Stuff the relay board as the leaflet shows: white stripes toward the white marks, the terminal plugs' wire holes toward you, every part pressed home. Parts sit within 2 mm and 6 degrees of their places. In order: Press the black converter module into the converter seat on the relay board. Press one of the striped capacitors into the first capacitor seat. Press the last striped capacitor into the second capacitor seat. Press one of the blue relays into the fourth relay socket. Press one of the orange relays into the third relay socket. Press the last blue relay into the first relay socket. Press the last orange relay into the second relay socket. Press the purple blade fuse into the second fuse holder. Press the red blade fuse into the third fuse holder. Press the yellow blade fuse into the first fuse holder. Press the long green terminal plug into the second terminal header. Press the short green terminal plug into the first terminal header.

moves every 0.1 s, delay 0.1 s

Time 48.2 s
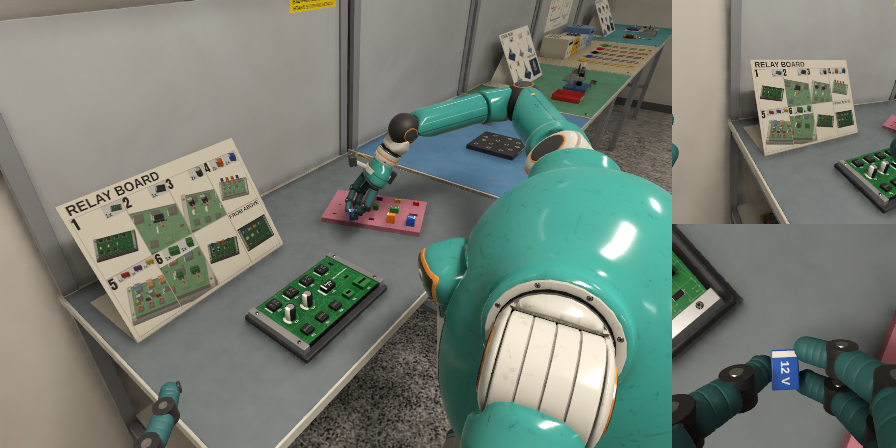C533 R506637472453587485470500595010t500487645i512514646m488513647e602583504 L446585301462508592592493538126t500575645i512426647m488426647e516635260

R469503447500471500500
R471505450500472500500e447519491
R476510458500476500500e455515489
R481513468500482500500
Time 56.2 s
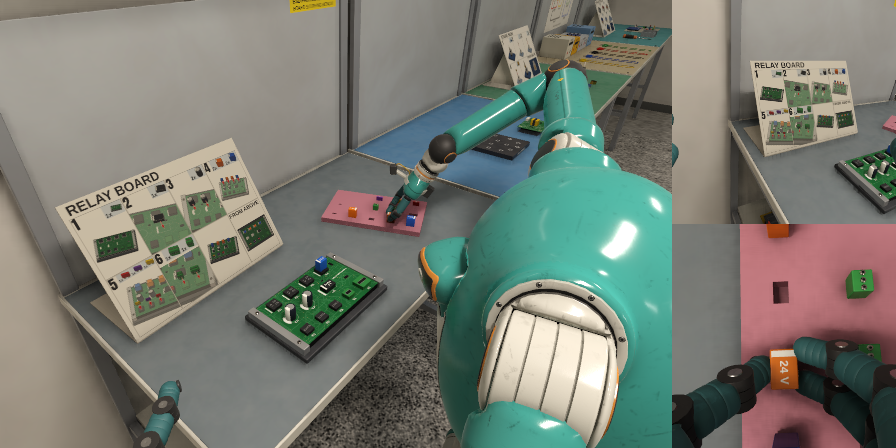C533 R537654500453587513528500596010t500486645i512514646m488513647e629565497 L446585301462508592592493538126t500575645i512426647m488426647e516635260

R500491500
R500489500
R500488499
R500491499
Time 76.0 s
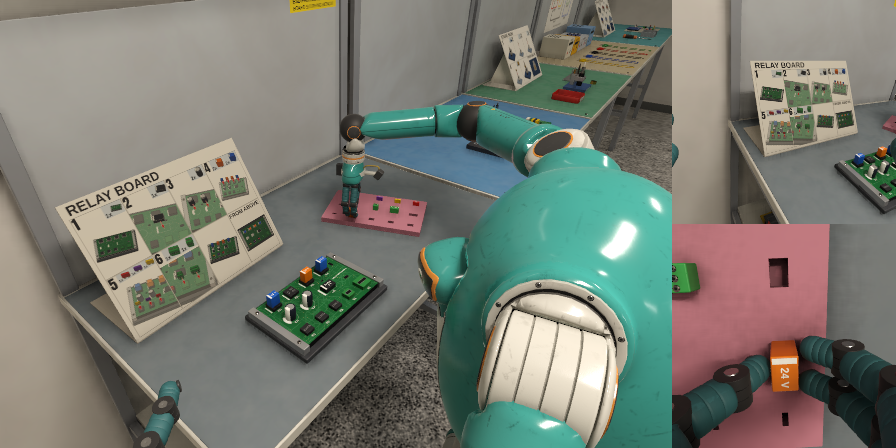C533 R510654508499600496473496404014t500484646i512517647m488516647e584590502 L446585301462508592592494538126t500575645i512426647m488426647e516635260

Rt500504498i500497499m500497499
Rt500512494i500491496m500491496
Rt500519490i500485493m500485493
Rt500521489i500483493m500484493
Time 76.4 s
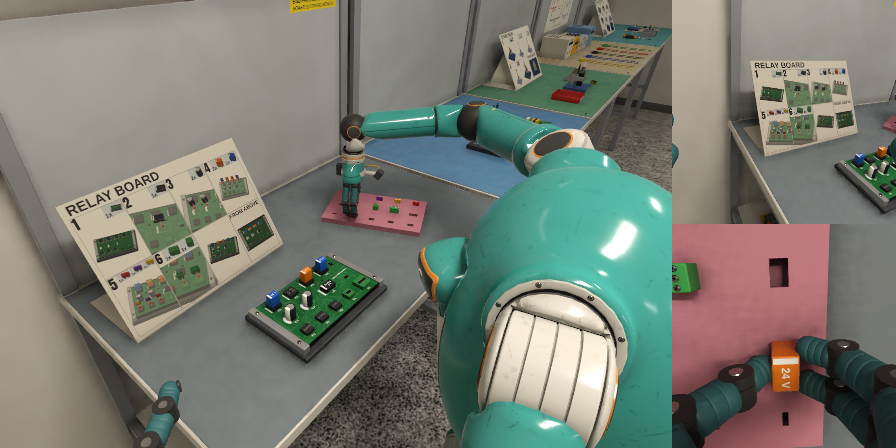C533 R510654508499600496473496404011t500487645i512515647m488514647e585590502 L446585301462508592592493538126t500575645i512426647m488426647e516635260

R500499500i500483493m500483493
R500496500t500521490
R500493500
R500490500
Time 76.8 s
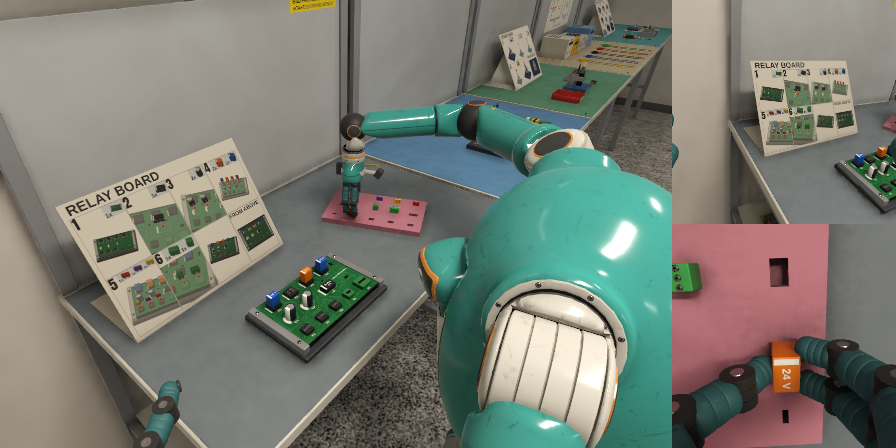C533 R510653508499600496473496404010t500487645i512515647m488514647e585589502 L446585301462508592592494538126t500575645i512426647m488426647e516635260

R500488500
R500488500
hold
R500498500
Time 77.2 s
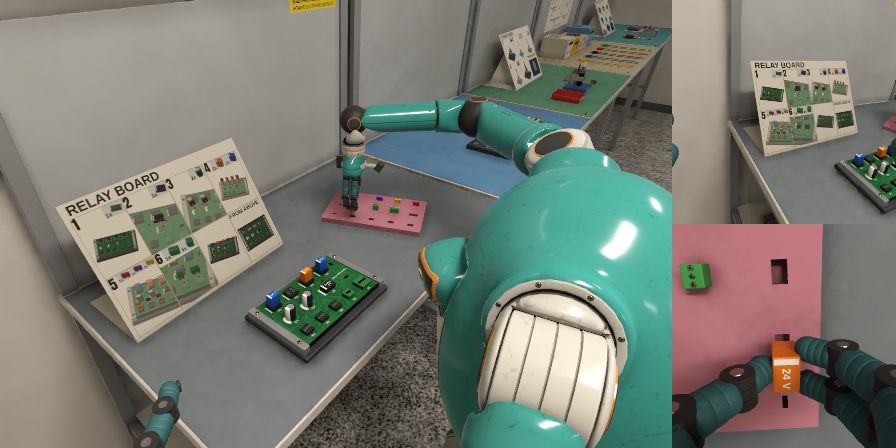C533 R510648508499600496473496404010t500487645i512515647m488514647e585587502 L446585301462508592592494538126t500575645i512426647m488426647e516635260

hold
hold
R499495499501501500500
R498490496501502500500
R495483489500507500500
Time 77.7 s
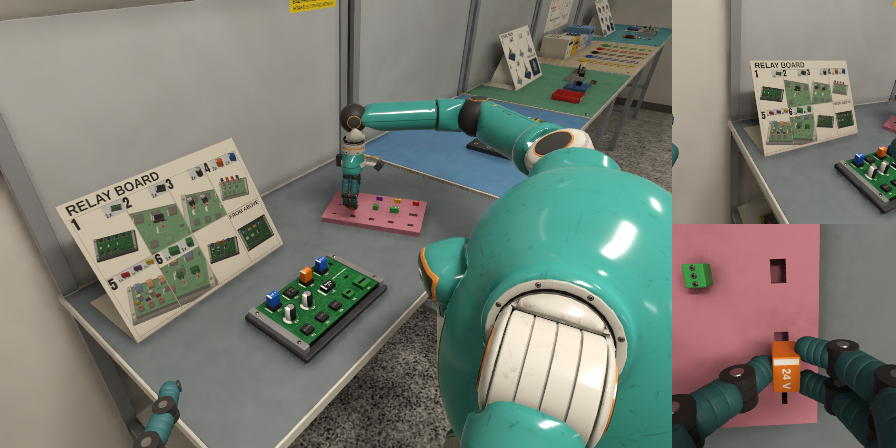C533 R510646507499600497471497404010t500487645i512515647m488514647e585586502 L446585301462508592592494538126t500575645i512426647m488426647e516635260

R491479480500514500500
R485478467500522500500e488491498
R481480456500529500500e482493496
R478483448500534501500e477497494
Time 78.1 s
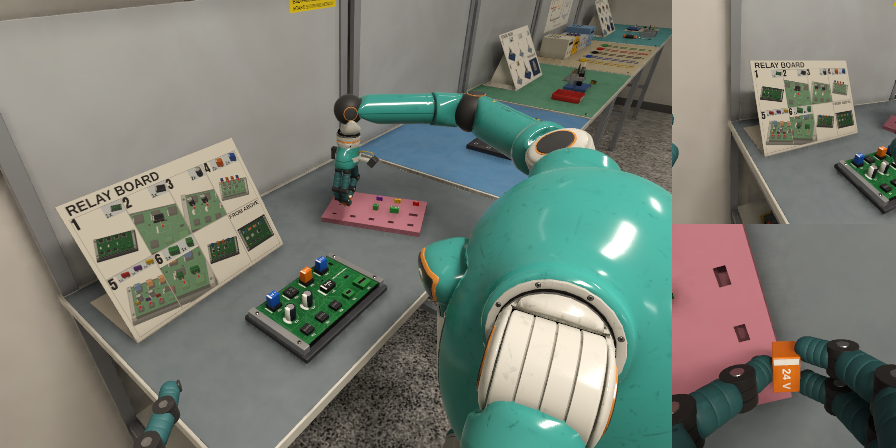C533 R504637494498600497443497418010t500487645i512515647m488514647e579583501 L446585301462508592592493538126t500575645i512426647m488426647e516636260

R477487445500537501500e472499491
R477492443500538500500
R476493443500538501500
R475496443500538501500
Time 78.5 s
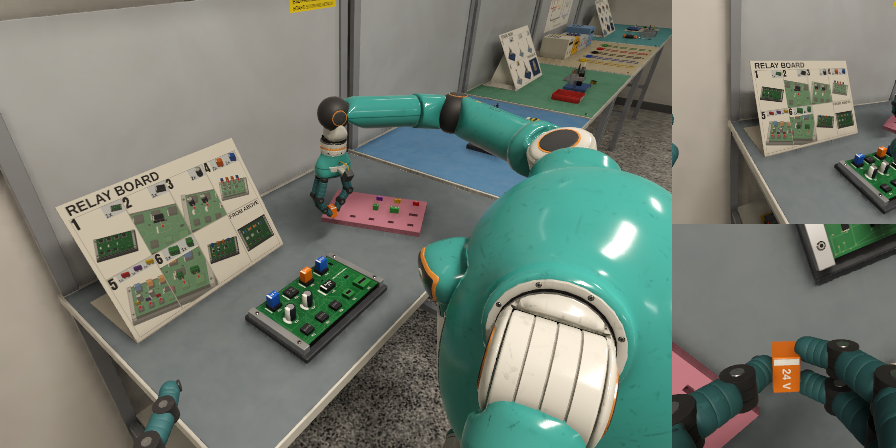C533 R494633469496600499408496461010t500487645i512515647m488514647e565584496 L446585301462508592592494538126t500575645i512426647m488426647e516635260

R476499443500538501500
R476502443500538501500
R476504443500538501500e459503470
R476508444500538501500e461503466
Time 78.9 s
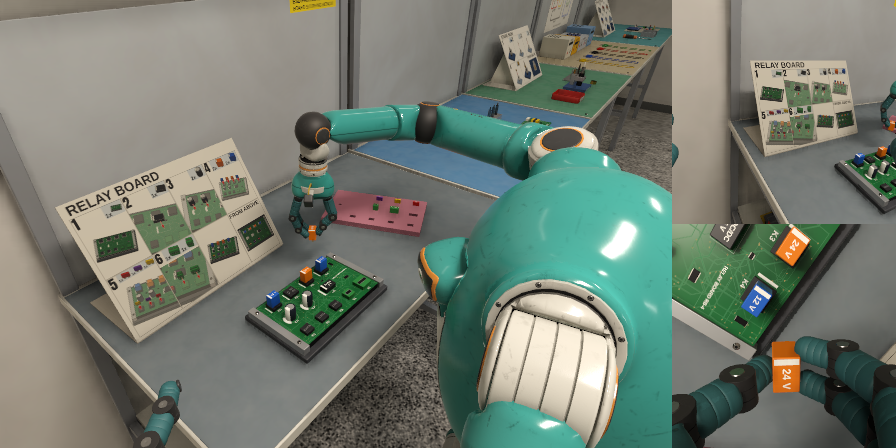C533 R483633444495600502402495517010t500487645i512515647m488514647e547585484 L446585301462508592592493538126t500575645i512426647m488426647e516635260

R477512446500536501500
R482517456500530501500
R487522468500522501500
R493520483500512501500
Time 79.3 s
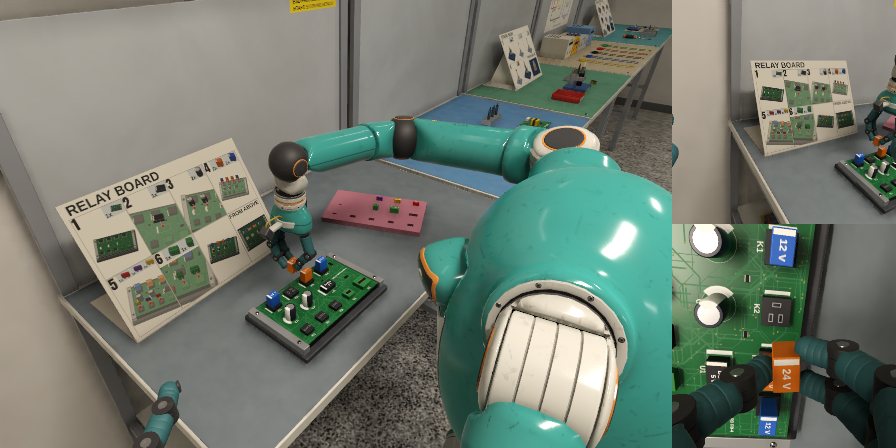C533 R475641424496600504419494558010t500487645i512515647m488514647e535590470 L446585301462508592592493538126t500575645i512426647m488426647e516635260

R498516494500504501500
R500510499500501501500
hold
hold
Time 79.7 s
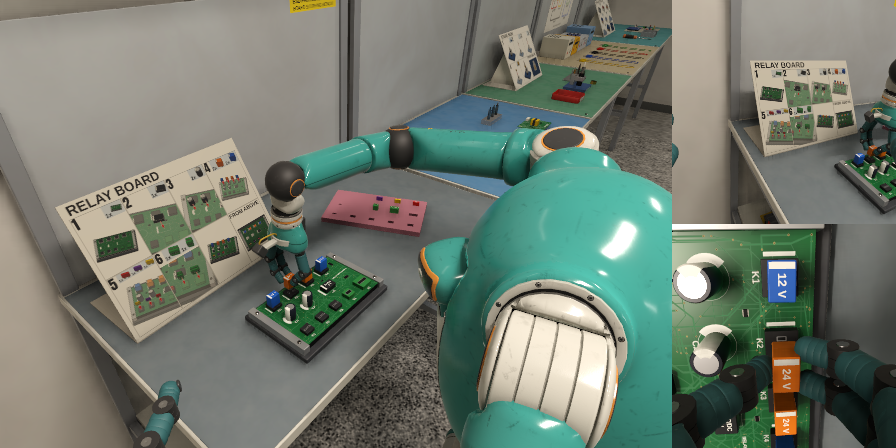C533 R474645423495600504421494561010t500487645i512515647m488514647e534592469 L446585301462508592592494538126t500575645i512426647m488426647e516635260

hold
R500501500500499501500
R500503499500499502500
R500504499
R500503500
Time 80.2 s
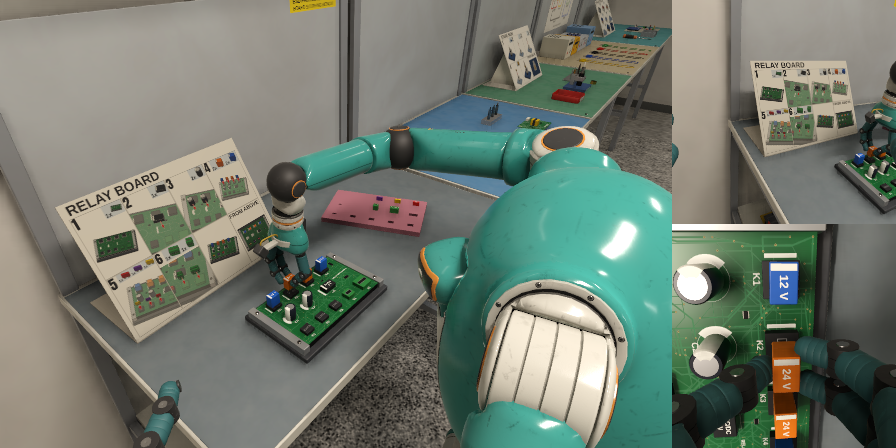C533 R474646422493600504421492560010t500487645i512515647m488514647e534593469 L446585301462508592592494538126t500575645i512426647m488426647e516635260

R500503501
R500504501
R500504500t500520490i500482492
R500505500
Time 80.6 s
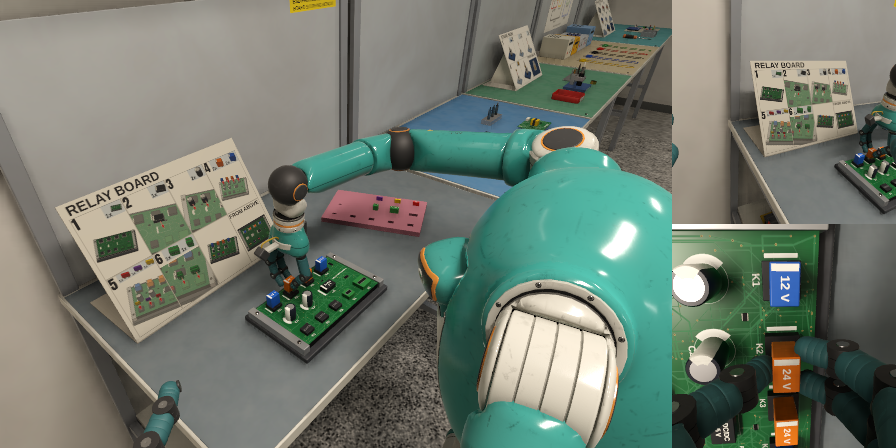C533 R474647423493600504421492560010t500487645i512515647m488514646e535594469 L446585301462508592592494538126t500575645i512426647m488426647e516635260

R500508500
R500510500
R500512500
R500512501
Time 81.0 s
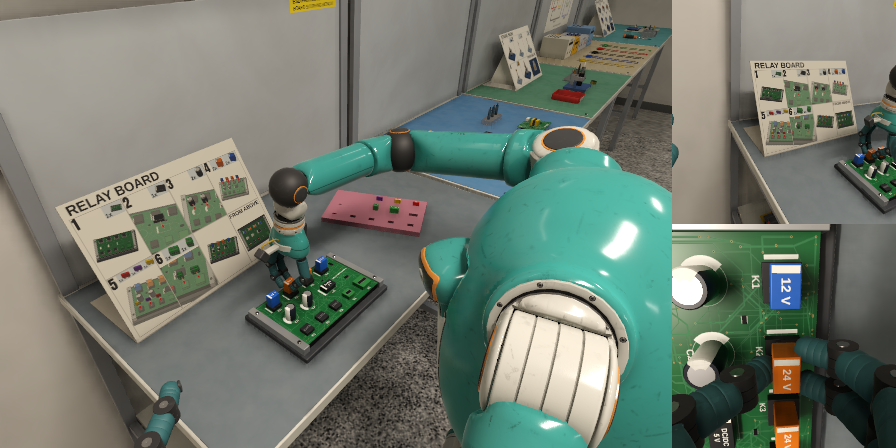C533 R474648422493600504421492560010t500487645i512515646m488514646e535594469 L446585301462508592592494538126t500575645i512426647m488426647e516635260

R500511501
Ri500484493
R500509500
hold
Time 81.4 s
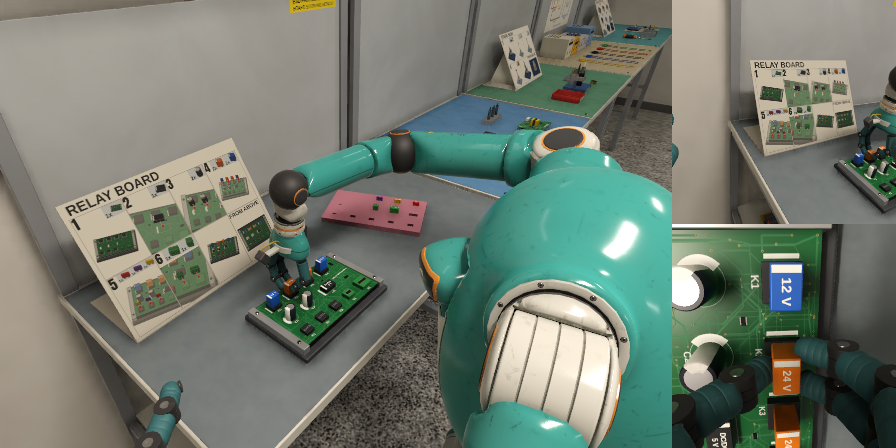C533 R474649423493600504421492560009t500487645i512515646m488514646e535595469 L446585301462508592592493538126t500575645i512426647m488426647e516635260

R500508500
R500504500
R500500500t500515493i500487495m500488495
R500500500t500505498i500495499m500496499
Rt500499500i500501500m500501500
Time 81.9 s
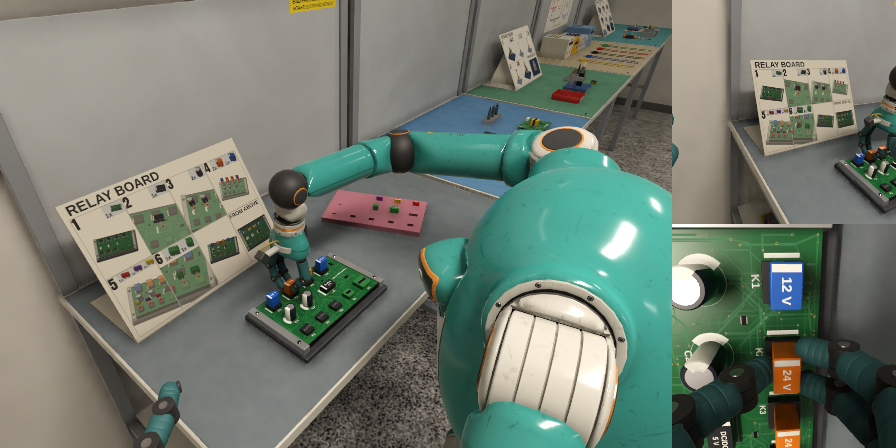C533 R474649423493600504421492560011t500487645i512515646m488514646e535595469 L446585301462508592592493538126t500575645i512426647m488426647e516635260

Rt500498500i500502500m500502500
Rt500498500i500502500m500502500
hold
R500499500
R500493500
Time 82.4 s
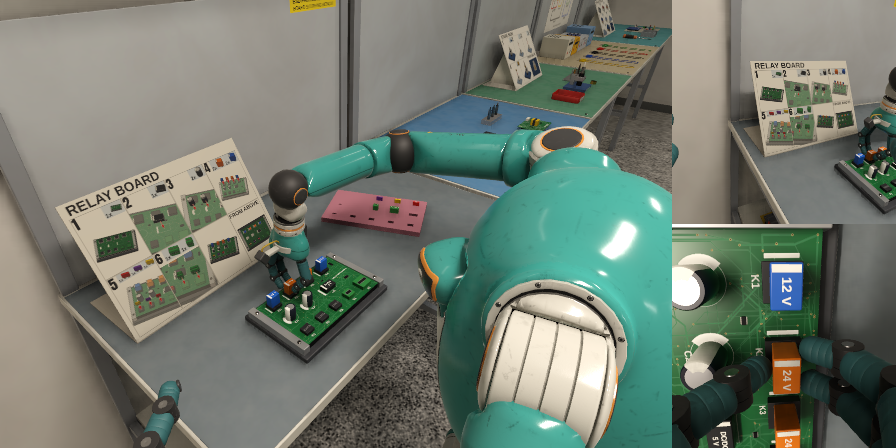C533 R474649423493600504421492560016t500484645i512517647m488517647e535595469 L446585301462508592592494538126t500575645i512426647m488426647e516635260

R500486501t500499500m500501500
R502481504500498500500t500498500
R505479510500495499500t500501501i500497500m500497500
R512481523500488499500t500505499i500496499m500495499
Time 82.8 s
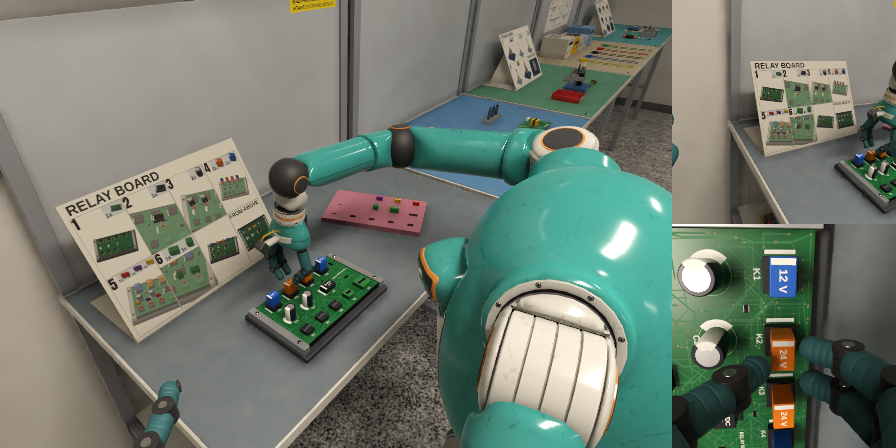C533 R475641425493600504419492558017t500483645i512517647m488517647e536591471 L446585301462508592592494538126t500575645i512426647m488426647e516635260

R518485536500481499500t500502500i500497500m500497500e524488530
R525490548500476498500t500506498i500495499m500495499e533489536
R528492554500473498500t500499500i500499500m500501500
R530495557500471498500m500501500
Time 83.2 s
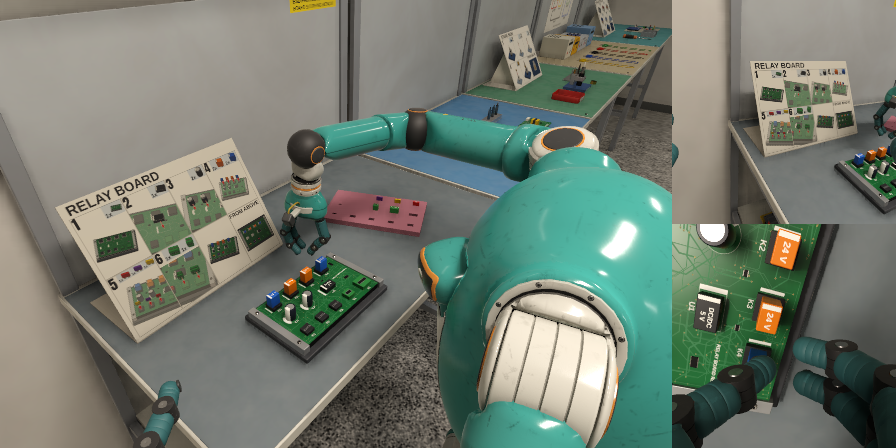C533 R485636444494600502404493527007t500488644i512513646m488512646e550586486 L446585301462508592592494538126t500575645i512426647m488426647e516635260

R530496557500470497500t500497501
R530498557500470497500
R530500557500470498500
R530501558500470499500
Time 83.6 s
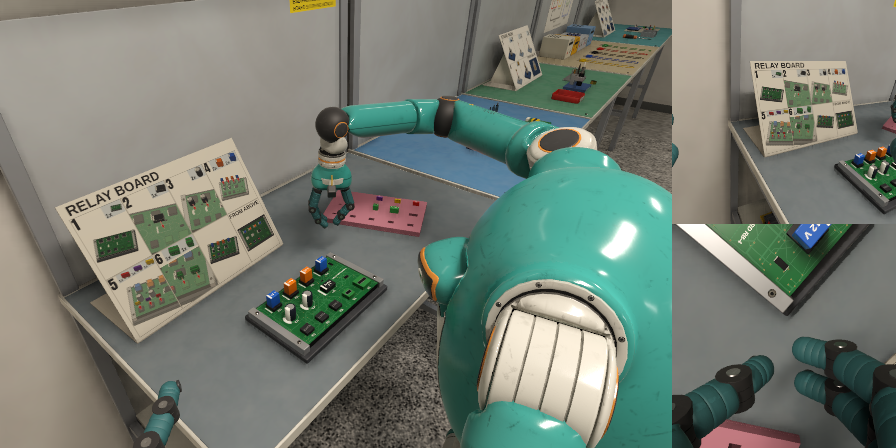C533 R499635469496600500402496482011t500485645i512513646m488514646e570584498 L446585301462508592592494538126t500575645i512426647m488426647e516635260

R530502558500470499500
R530503557500470499500e540490510
R530504557500470499500e536490507
R530505557500470499500e532493505
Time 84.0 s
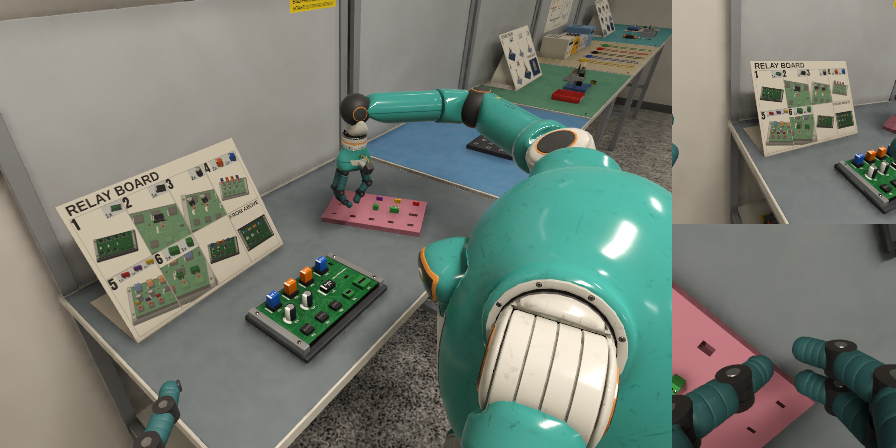C533 R512636495497600499419497441011t500485645i512513646m488514646e588580503 L446585301462507592592494538126t500575645i512426647m488426647e516635260

R530508557500470499500e527496503
R530510556500470499500
R528512554499471500500
R525516547499475500500
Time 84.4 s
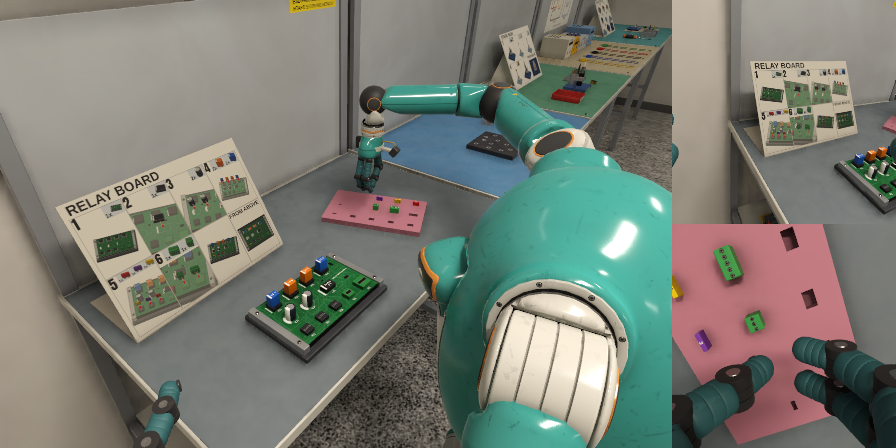C533 R525640519498600497453496412011t500485645i512513646m488514646e598580504 L446585301462508592592494538126t500575645i512426647m488426647e516635260

R520517538500480500500
R512518524501487500500
R505517510501493500500
R502510503
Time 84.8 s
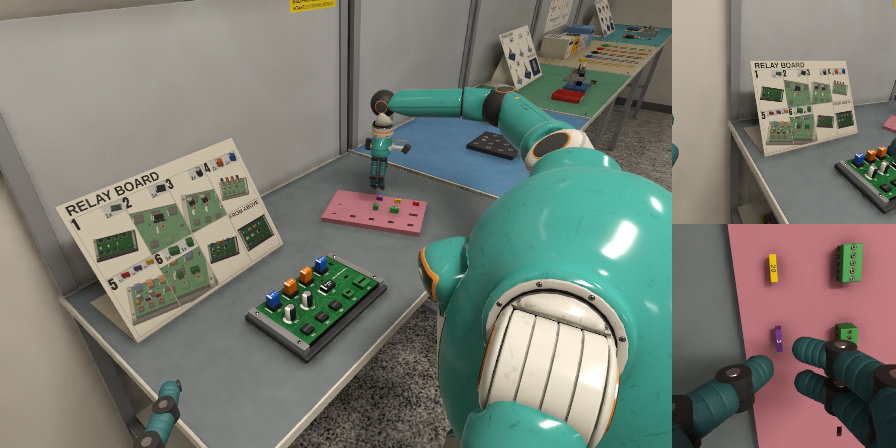C533 R531647531499600497472496404011t500485645i512513646m488514646e600583504 L446585301462508592592494538126t500575645i512426647m488426647e516635260

hold
hold
hold
R500506499
R500512498499499499500
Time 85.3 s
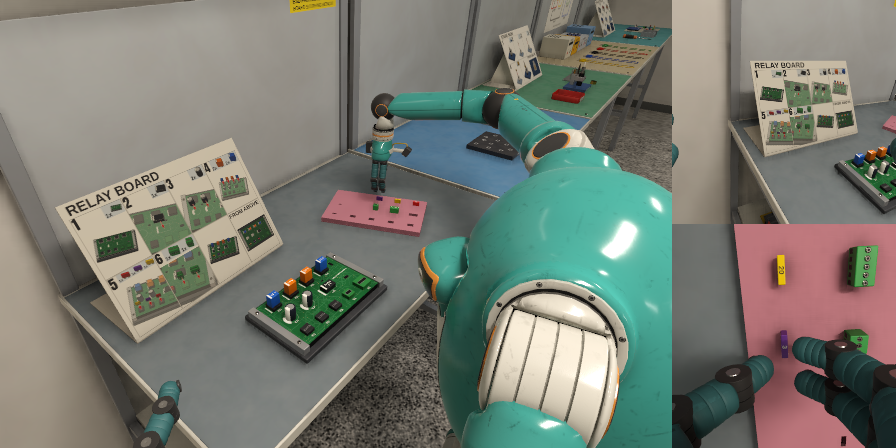C533 R531649531499600497472497404011t500485645i512513646m488514646e600583504 L446585301462508592592494538126t500575645i512426647m488426647e516635260

R500514498
R500513500500499500500
R501511500
R500509500
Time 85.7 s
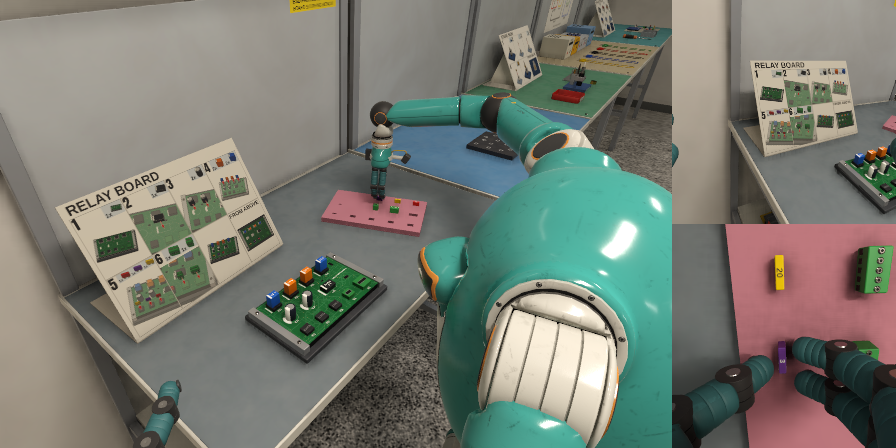C533 R531655531499600496474496404011t500485645i512513646m488514646e599586504 L446585301462508592592493538126t500575645i512426647m488426647e516635260

hold
R500501500
Rt500504500i500497500m500496500
Ri500496500
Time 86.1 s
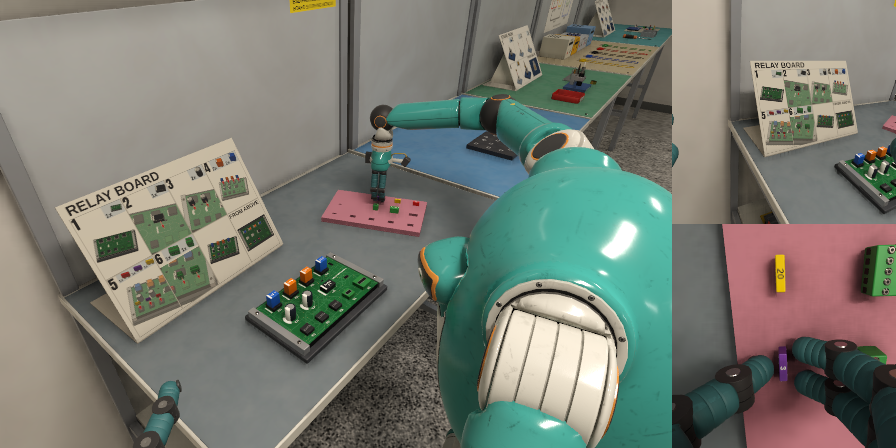C533 R531656531499600496474496404010t500486645i512513646m488513646e599586504 L446585301462508592592494538126t500575645i512426647m488426647e516635260

Rt500504500m500496500
Rt500504500i500496500m500495500
Rt500504500i500496500
Rt500499500i500496500m500495500
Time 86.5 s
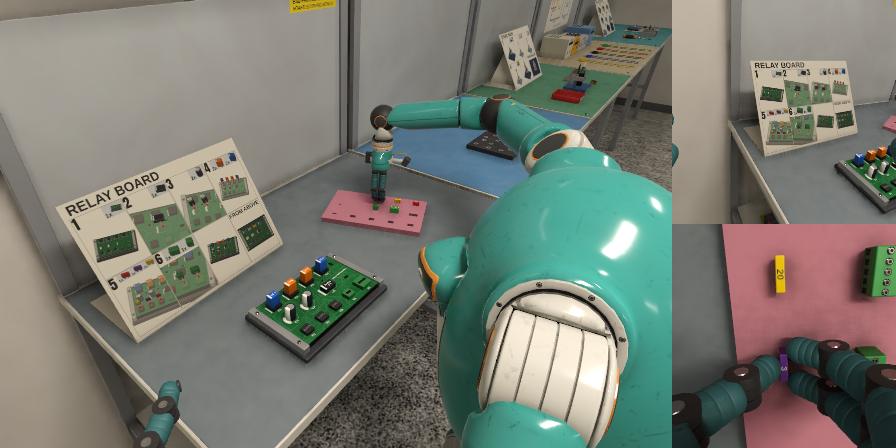C533 R531656531499600496474496404002t500490646i512509647m488509647e599586504 L446585301462508592592494538126t500575645i512426647m488426647e516635260

Rt500502499i500499499m500498499
Rt500506497i500497498m500497498
Rt500508496
R500499500t500508497i500496498m500496498
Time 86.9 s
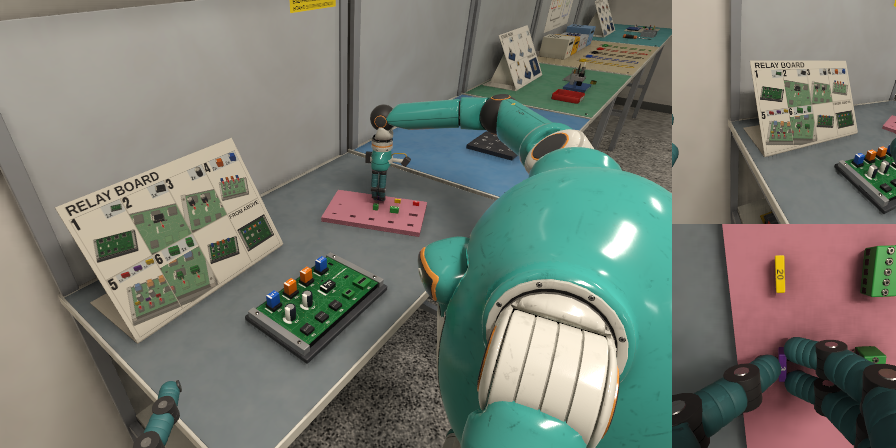C533 R531656531499600496474496404001t500490645i512509646m488508646e599586504 L446585301462508592592493538126t500575645i512426647m488426647e516635260

R500496500t500505498i500496499m500497499
R500493500t500504499i500497499
R500490500
R500489500
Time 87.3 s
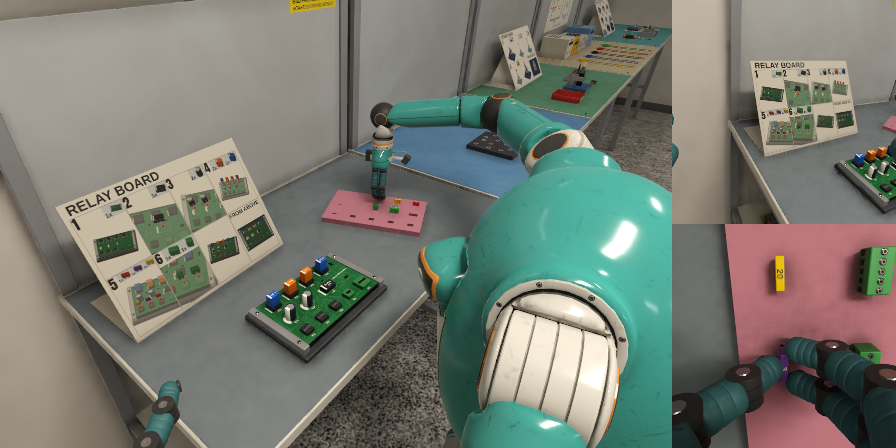C533 R531653531499600496474496403001t500490645i512509646m488508646e600585504 L446585301462508592592493538126t500575645i512426647m488426647e516635260

R500489500
R500493500
hold
hold
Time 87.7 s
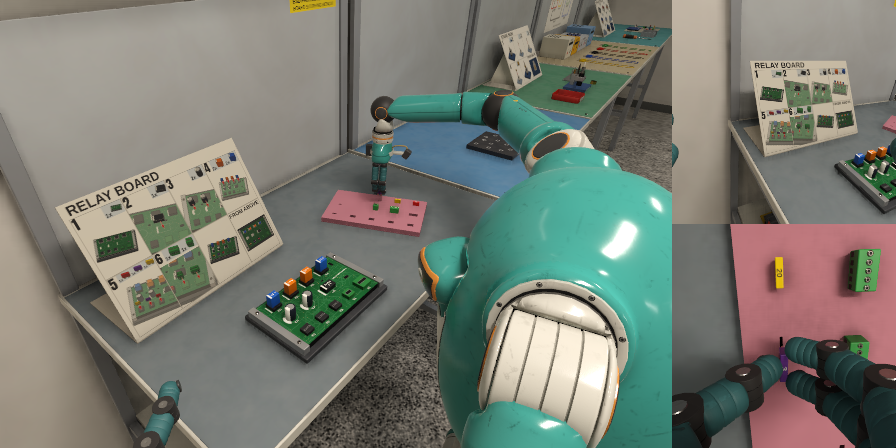C533 R531650531499600496474496403001t500490645i512509646m488508647e600584504 L446585301462508592592493538126t500575645i512426647m488426647e516635260

R499495498500502500500t500505498i500496499
R497489493500504500500i500496498m500496498
R494485482500508500500t500506498i500495498e502489500
R490484469500513500500
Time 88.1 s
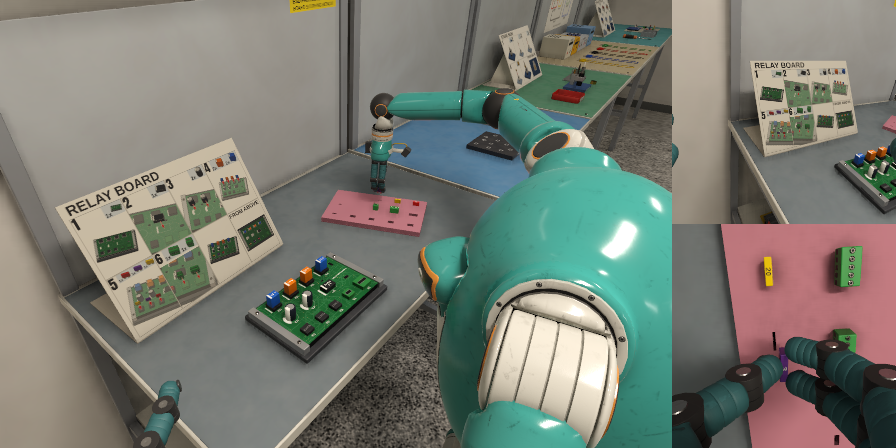C533 R530646527499600496468496405001t500491645i512509646m488508646e600581504 L446585301462508592592494538126t500575645i512426647m488426647e516635260

R486484456500519500500
R483486446500524500500
R481489441500527500500t500506497m500495498
R480491439499528500500t500507497i500494498
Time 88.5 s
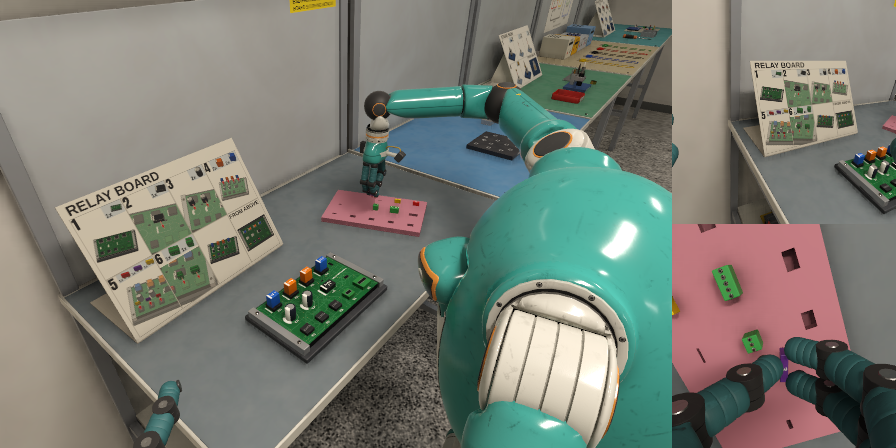C533 R523640504498600497438497422000t500491645i512509646m488508646e599579504 L446585301462508592592494538126t500575645i512426647m488426647e516635260

R480493439499528500500m500494498
R480494439500528500500t500508496i500493497e473503498
R480495438500528501500e468504496
R480496438499528501500e463507494
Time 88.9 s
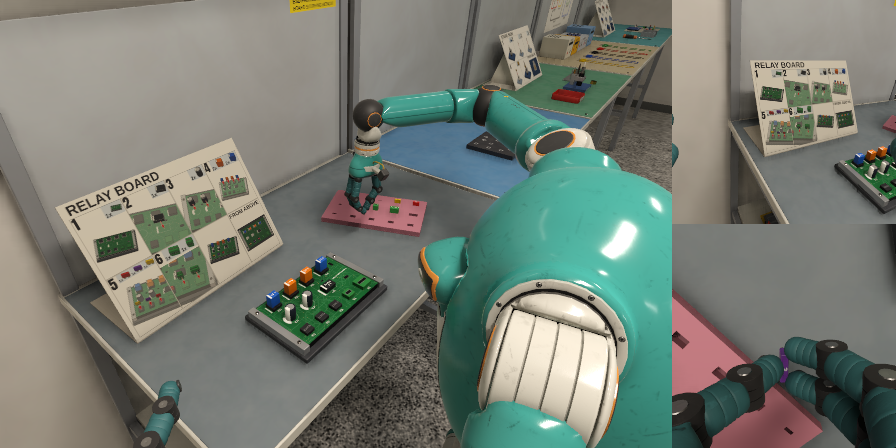C533 R514637477496600498412496454000t500491645i512508646m488508646e587581503 L446585301462508592592493538126t500575645i512426647m488426647e516635260

R480498438499529500500e458508490
R480499438499529500500
R480499438500528501500
R481502438500528501500
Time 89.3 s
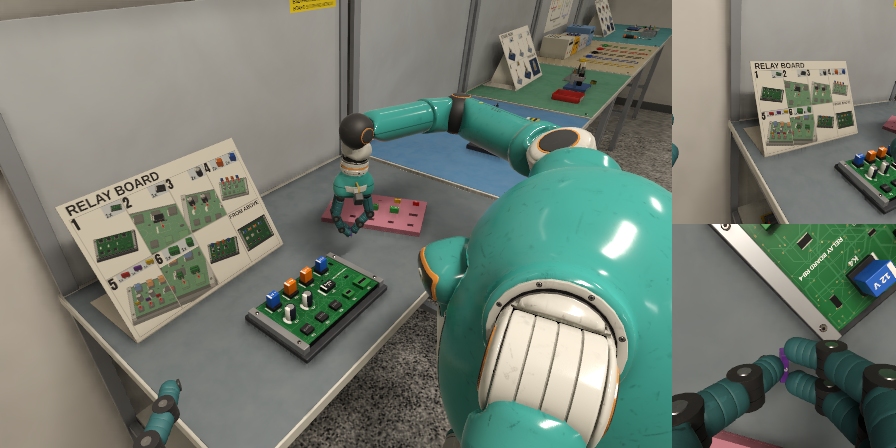C533 R505637450495600499400495494000t500491645i512508646m488508646e567585496 L446585301462508592592494538126t500575645i512426647m488426647e516635260

R481502438500528501500
R480503438500528501500
R480506439500528501500
R481508441500527501500
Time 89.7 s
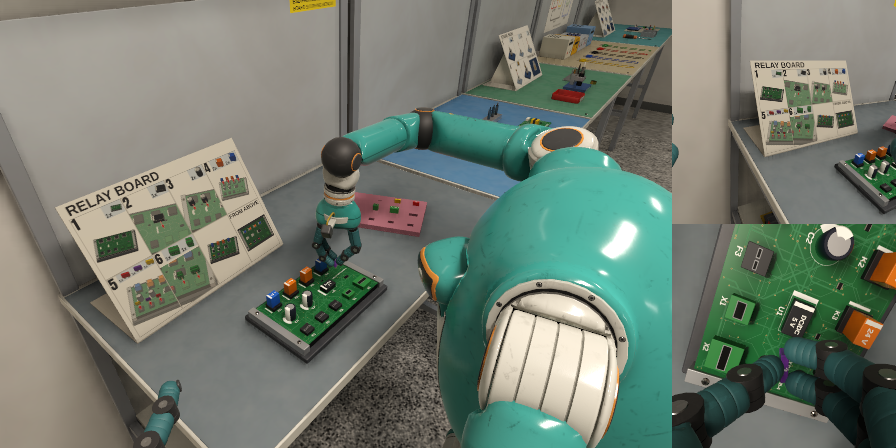C533 R497638422494600502407494535000t500491645i512508646m488508646e544589481 L446585301462508592592493538126t500575645i512426647m488426647e516635260

R485511450500523501500
R488514461500518501500e476507468
R493516477499511501500e487506481
R497515491499505501500t500505498i500495498m500496498
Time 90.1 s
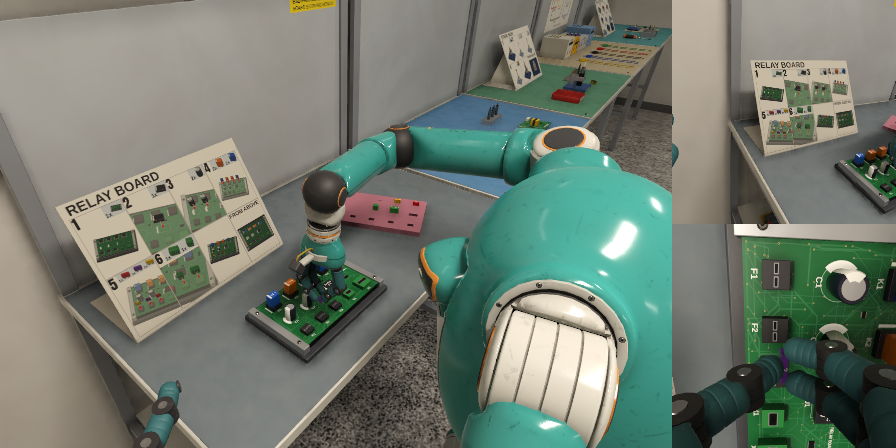C533 R491644405495600503420494559000t500491645i512508646m488508646e533592467 L446585301462508592592493538126t500575645i512426647m488426647e516635260

R500510498
hold
R500500500
hold
hold
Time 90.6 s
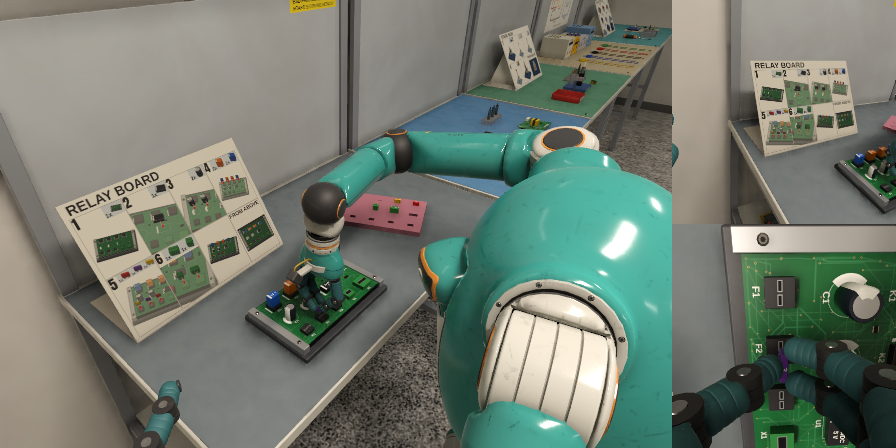C533 R491647404494600503421494560000t500491645i512508646m488508646e533594467 L446585301462508592592494538126t500575645i512426647m488426647e516635260

R501502500500499502500
R501503500500499504500
R501504500
R500505500
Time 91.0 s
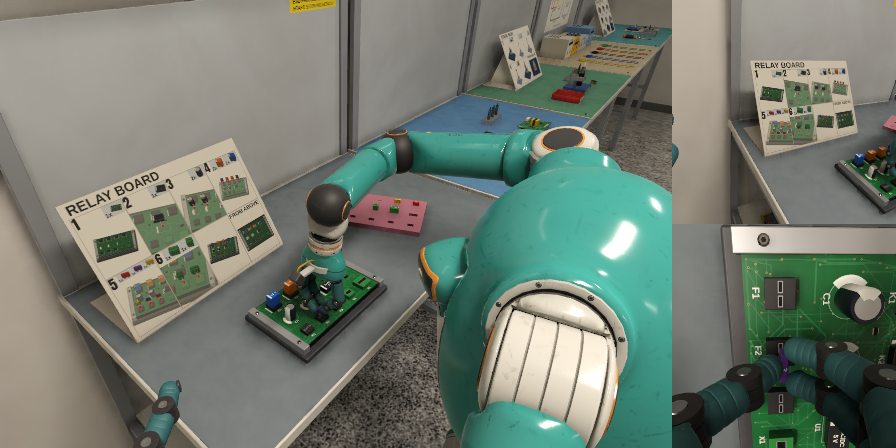C533 R491648404491600503420491560000t500491645i512508646m488508646e534595468 L446585301462508592592494538126t500575645i512426647m488426647e516635260

R500505500
R500504501
R501503501
hold
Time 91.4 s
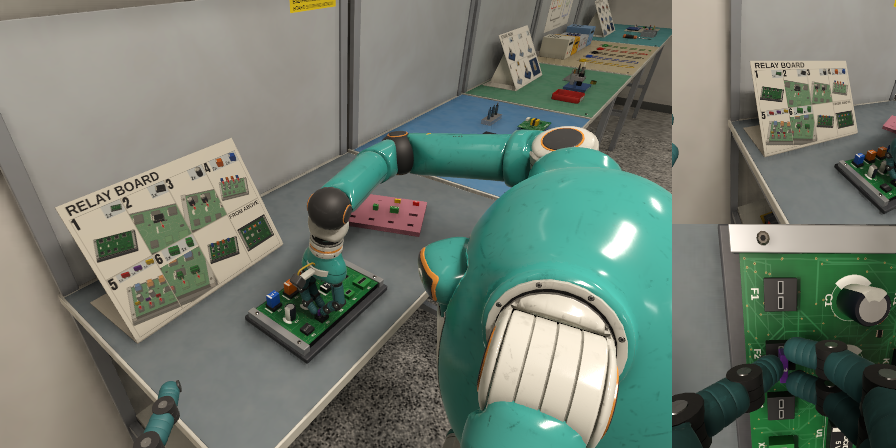C533 R492649405491600503420491560000t500491645i512508646m488508646e534595468 L446585301462508592592494538126t500575645i512426647m488426647e516635260

R500502500501500500500t500506497m500494498
Rt500507497i500494498
hold
hold
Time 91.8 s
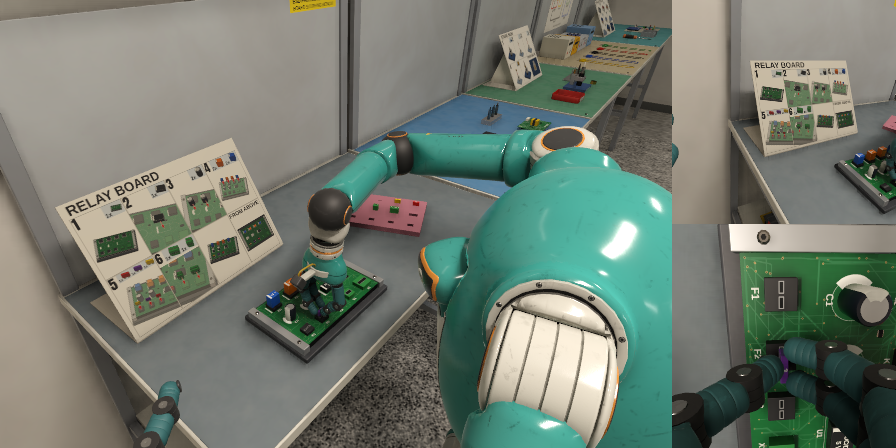C533 R492649404490599504420490559000t500491645i512508646m488508646e534595467 L446585301462508592592493538126t500575645i512426647m488426647e516635260

R500503501t500511495i500490496m500490496
R500505501t500515493i500488495m500487495
R500507501i500488494
R501508500
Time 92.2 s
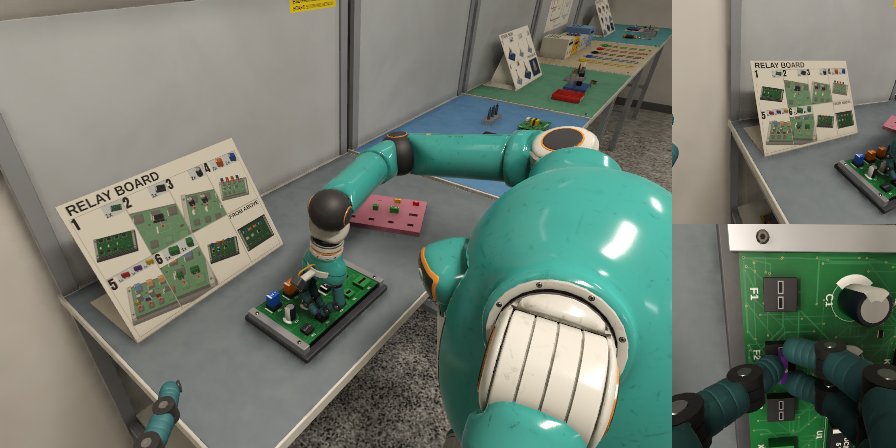C533 R491650405490599504420490559000t500492644i512507646m488508646e534596468 L446585301462508592592494538126t500575645i512426647m488426647e516635260

R501509500m500487494
R500510501
R500508501
hold
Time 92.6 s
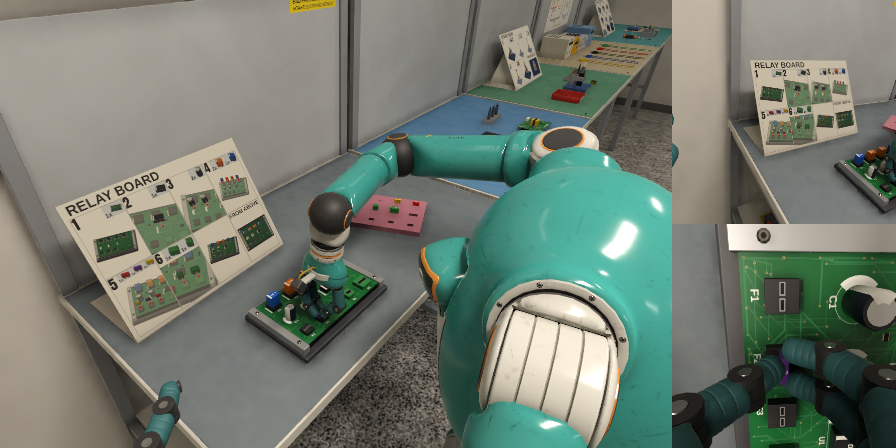C533 R492651404490599503420490559000t500492644i512507645m488508646e534597467 L446585301462508592592494538126t500575645i512426647m488426647e516635260

hold
R500503501
R500501501t500510495i500491496m500490496
R500500501t500504499i500497499m500497499
Rt500499500i500501500m500501500
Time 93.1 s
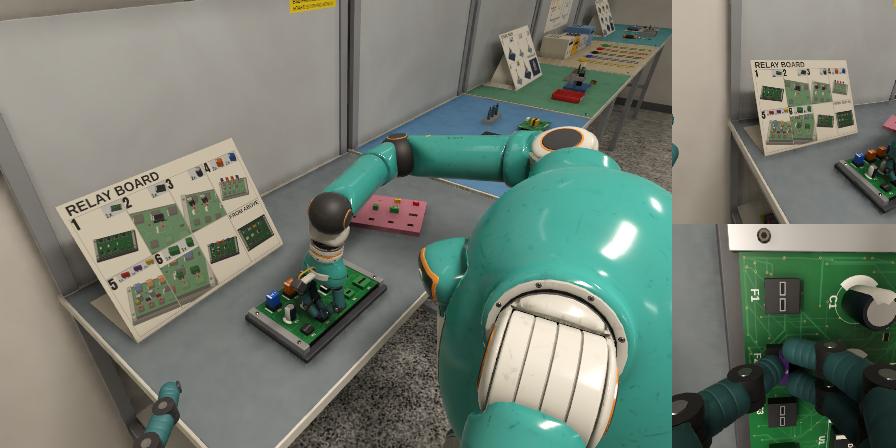C533 R492651404491599504420490559000t500491645i512508646m488508646e534596467 L446585301462508592592493538126t500575645i512426647m488426647e516635260

Rt500498500i500502500m500502500
Rt500498500i500502500m500503500
hold
Ri500501500m500501500
Rt500500499
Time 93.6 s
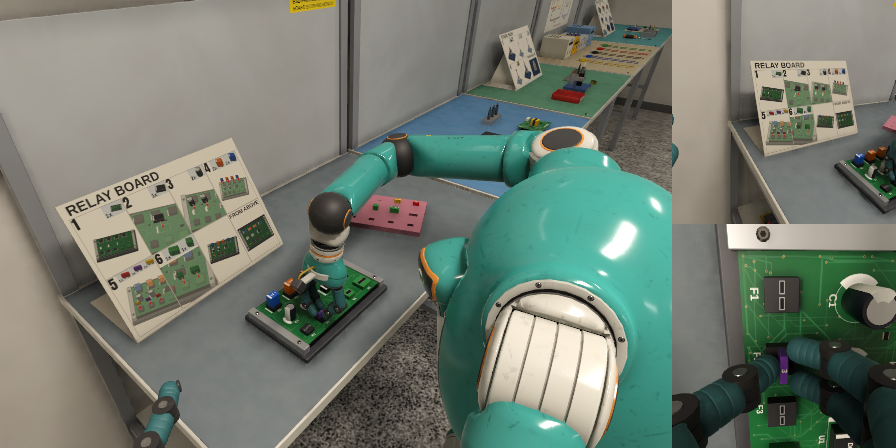C533 R492651405491599504420490560005t500489645i512510646m488511646e534596467 L446585301462508592592494538126t500575645i512426647m488426647e516635260

R500499500
R500494500t500500499
R500487501t500499500i500501500m500501500
R503482506500497500500
